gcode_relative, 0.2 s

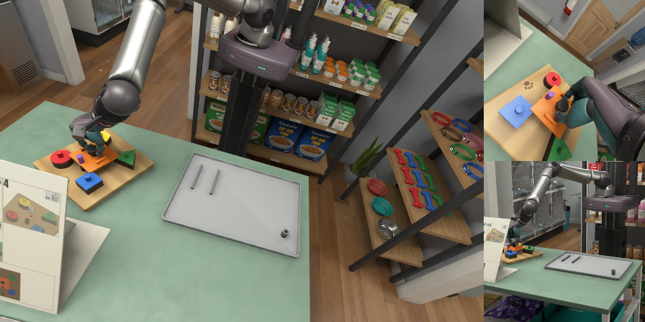R 662 -215 78, 0 0 -100, 5 -100 0, 14, tips 17 27 125, 15 67 125, 7 45 69, -10 42 62, -22 40 55. Base. Camera 997 253 633, -69 -11 -72, -36 91 21

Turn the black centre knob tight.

G91 G1 X0.0 Y0.0 Z0.0 A0.0 B0.0 C0.0 S19.8
M100 (thumb) -0.3 -3.6 0.9
M100 (index) -0.4 3.2 0.0
